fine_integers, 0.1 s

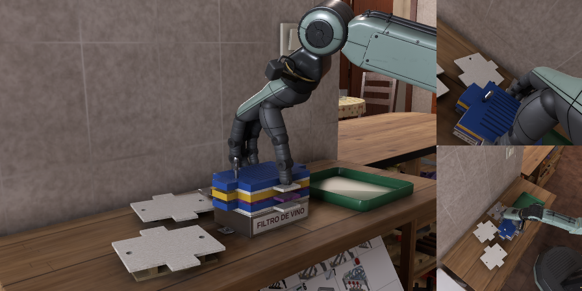R 462 394 98, 0 0 -100, 92 38 0, 97, tips 19 -2 150, 27 113 150, 5 114 150, -16 113 146. Camera -241 657 286, 95 -25 -19, -26 -96 -3
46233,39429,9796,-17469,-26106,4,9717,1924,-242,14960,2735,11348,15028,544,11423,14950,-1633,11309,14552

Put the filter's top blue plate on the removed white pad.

46216,39424,10021,-17468,-26099,16,7957,2025,3090,15151,2636,9645,15129,544,10559,14957,-1633,10877,14553
